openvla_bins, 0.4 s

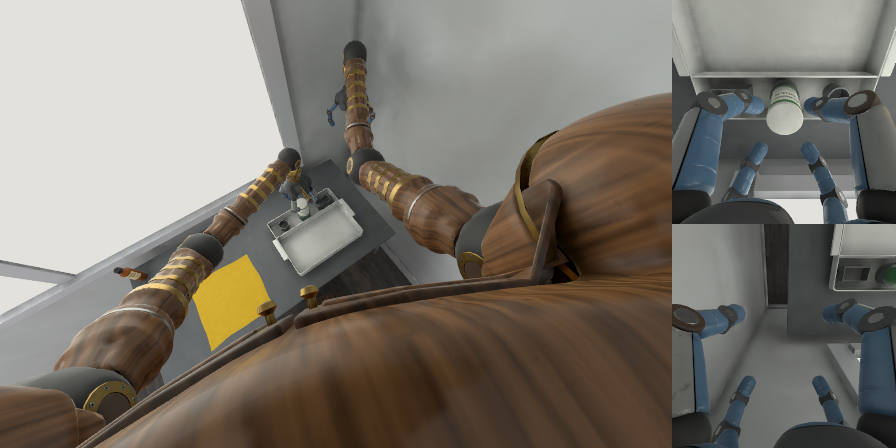R 62 -445 1004, 0 41 91, -99 -15 7, 134, tips 0 -77 179, 77 0 179, 0 77 179, -77 0 179. L -167 -114 1055, 0 41 91, -17 90 -40, 77, tips 0 48 179, 48 0 179, 0 -48 179, -49 0 179. Base. Camera 1086, 0 -41 -91

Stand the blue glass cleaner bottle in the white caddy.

128 128 128 128 128 128 176 128 128 128 128 128 128 128 128 128 128 128 128 118 133 119 128 133 140 120 128 135 128 135 128 128 128 121 128 121 128 128 128 128 128
